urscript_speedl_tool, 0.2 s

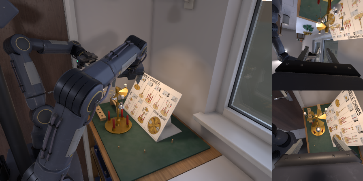R -42 341 779, -19 85 48, 93 0 36, 110. L -206 343 954, 72 39 -58, 63 -1 78, 60. Base. Camera 717, 1 44 90, 100 -2 0

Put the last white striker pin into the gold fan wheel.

halt
